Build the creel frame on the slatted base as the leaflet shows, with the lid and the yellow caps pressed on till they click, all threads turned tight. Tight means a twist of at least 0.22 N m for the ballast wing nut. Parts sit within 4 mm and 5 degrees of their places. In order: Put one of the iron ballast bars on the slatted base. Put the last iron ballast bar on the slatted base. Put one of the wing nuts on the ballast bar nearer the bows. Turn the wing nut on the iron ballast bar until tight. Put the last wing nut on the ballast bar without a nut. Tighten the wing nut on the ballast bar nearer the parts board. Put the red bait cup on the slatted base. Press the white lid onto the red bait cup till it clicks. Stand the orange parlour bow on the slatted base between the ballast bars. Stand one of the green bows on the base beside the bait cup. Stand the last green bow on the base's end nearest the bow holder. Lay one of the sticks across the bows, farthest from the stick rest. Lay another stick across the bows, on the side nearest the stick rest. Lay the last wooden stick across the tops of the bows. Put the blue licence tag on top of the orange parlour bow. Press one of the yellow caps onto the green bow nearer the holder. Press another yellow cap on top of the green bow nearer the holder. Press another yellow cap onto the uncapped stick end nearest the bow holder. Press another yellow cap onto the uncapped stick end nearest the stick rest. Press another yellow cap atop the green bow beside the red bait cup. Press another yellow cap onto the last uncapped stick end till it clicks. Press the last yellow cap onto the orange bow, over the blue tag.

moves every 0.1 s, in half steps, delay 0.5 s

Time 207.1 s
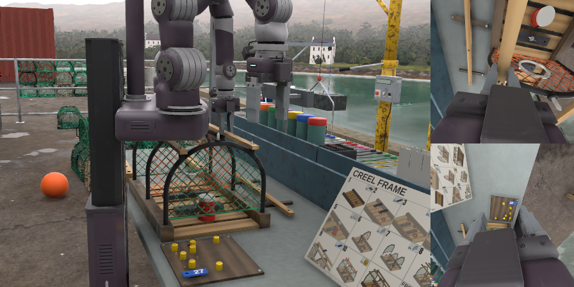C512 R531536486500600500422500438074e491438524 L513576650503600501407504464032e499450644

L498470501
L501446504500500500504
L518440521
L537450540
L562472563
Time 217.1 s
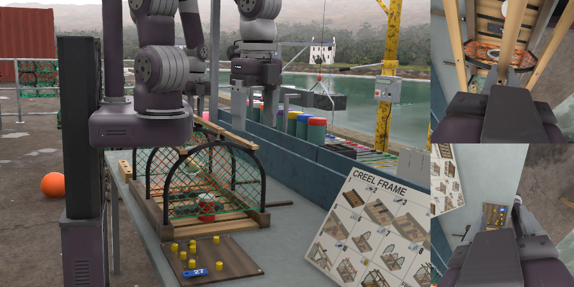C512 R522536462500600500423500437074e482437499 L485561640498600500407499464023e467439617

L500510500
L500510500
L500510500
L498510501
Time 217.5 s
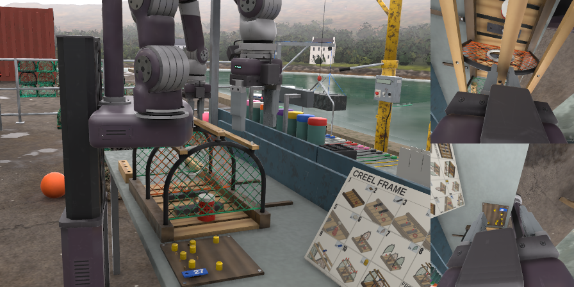C512 R522536462500600500423500437074e482437499 L485563640498600500407499464023e469441619

L498510501
L500510500500500500517
hold
hold
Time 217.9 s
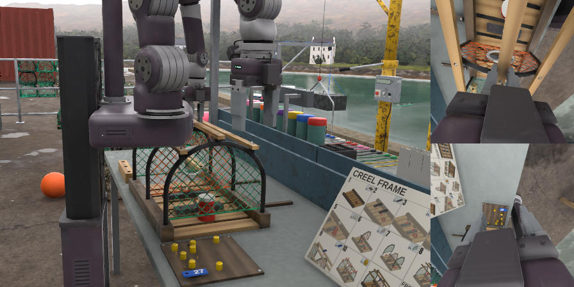C512 R522536462500600500423500437074e482437499 L485566640498600500407499464023e471442621

hold
hold
hold
R498518488500512500470 L500470500
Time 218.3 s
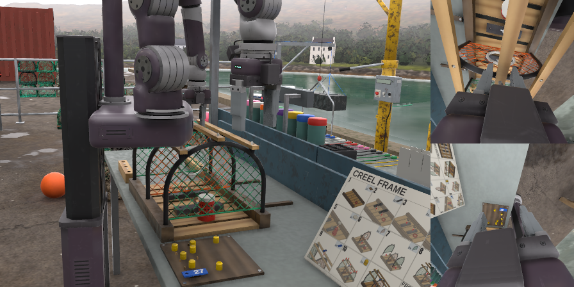C512 R522536462500600500423500437074e482437499 L485568640499600500407499463040e472444624

R495540474500528500500 L497442503500498500500
R494562458499542503500 L482430508500490500500
R492576448499552503500 L464432519500478500500
R491586444498558501500 L447446531498458501500
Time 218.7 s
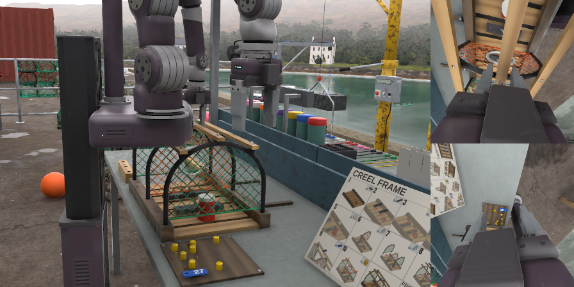C512 R522536462500600500423500437074e482437499 L485568640499600500407499464040e473444624

R491588444498562501500 L437460539498440501500
R491590444499564503500 L433468544500432500500
R491590444497562503500 L431468545501432502500
R492592441497562503500 L431468545501432502500
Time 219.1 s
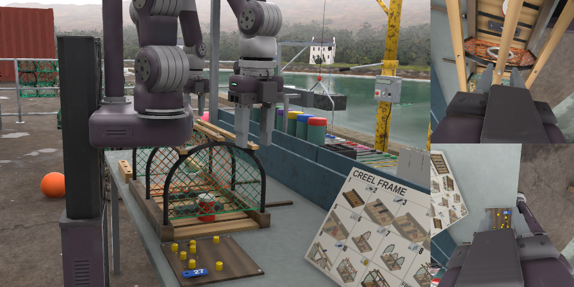C512 R522546456499600500410499456044e486440493 L483557641499600501409499459040e465438616

R492590441498562501500 L432468543501432502500
R492592441498564501500 L430466543501432502500
R491590444498562501500 L431466545499432503500
R491590444499562503500 L431468545499432503500
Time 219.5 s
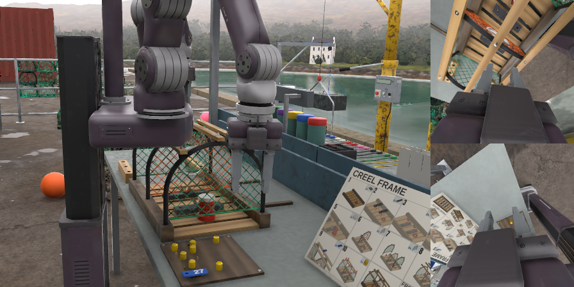C512 R520565444498600502400498500044e496450477 L470548650500600500434500425040e458435610

R493590443499562503500 L433470544501434502500
R492590441498564501500 L438472541501438502500
R492592441498564501500 L447474535501446502500
R493590443498562501500 L459480527501458502500
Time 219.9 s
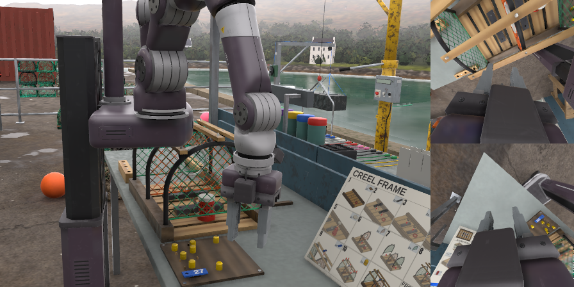C512 R518585431497600503410496544044e501466462 L456541658501600500478500402040e455434610

R494588445500560500500 L471486521501472502500
R495580449500554500500 L485494512501486502500
R495568455498548501500
R499548466497536499500
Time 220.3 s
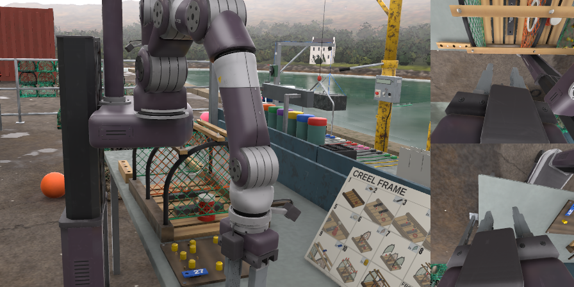C512 R516604419497600506440494580044e502485449 L443534667501600500524500403040e453434614

R498534477497524499500
R501516489497512499500
R499504498
hold
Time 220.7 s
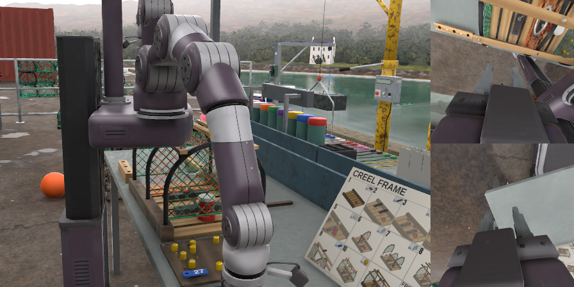C512 R515623408499600508477492597044e500507441 L437532670500600500541500409040e452434616

hold
hold
hold
R501498502 L501500504
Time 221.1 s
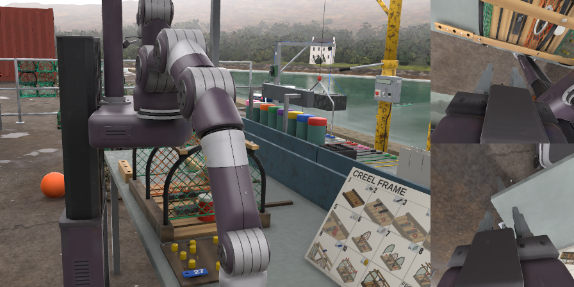C512 R515629403501600508492492599044e499517439 L437532670500600500541500409040e452434616

R501498504
L501502504
hold
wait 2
B499502501
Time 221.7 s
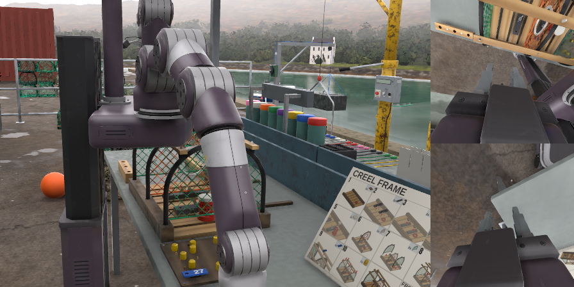C512 R515629403501600507492493599044e498517439 L438532670500600500541500409040e452434616

B497508503
B494517507
B491527511
R498492507 B488536514
B486544517
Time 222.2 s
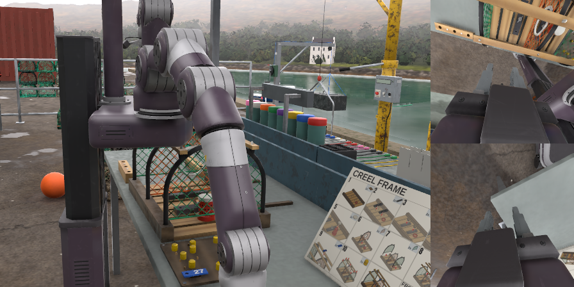C512 R515629404501600507492493599044e499517439 L438532670500600500541500409040e452434616

B483551520
B481556522
B479560523
B478563525
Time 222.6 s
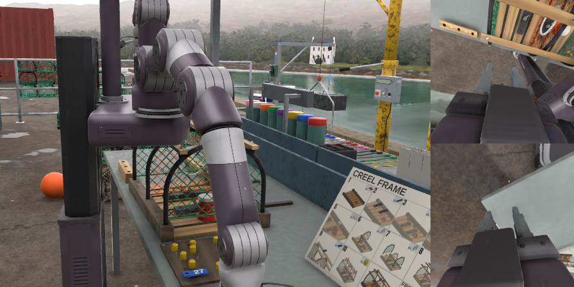C512 R514629413501600508490492599044e497516446 L431532677500600501543501410040e447434623

B478565526
B477566526
B478564525
B478562525
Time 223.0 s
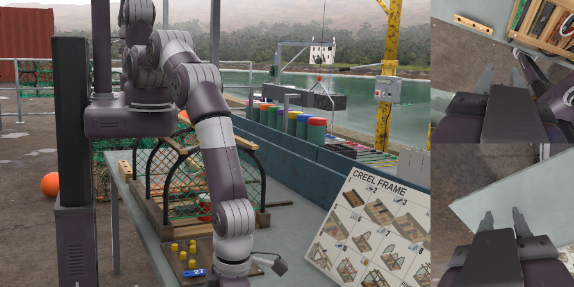C512 R511629438500600507484493598044e493517469 L412532698500600500548500413040e432434642

B480559524
B481554522
B484548519
B486542516
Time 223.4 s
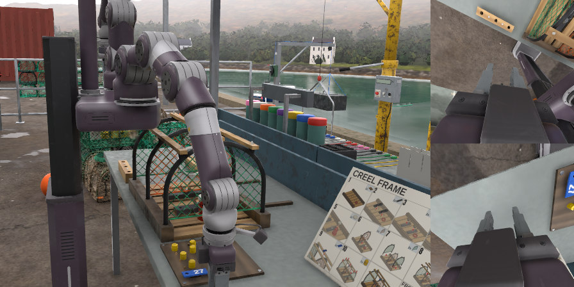C512 R505629469500600507476493597044e485517498 L386533720500600500555500416040e411434666

B489534513
B492525510
B495515506
hold
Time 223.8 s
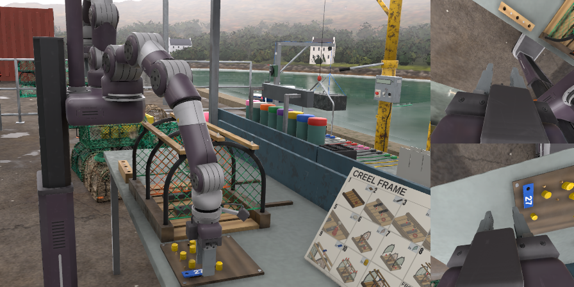C512 R498628496499600507470493595044e476517524 L362533738500600500561500420040e390434686

hold
hold
hold
hold
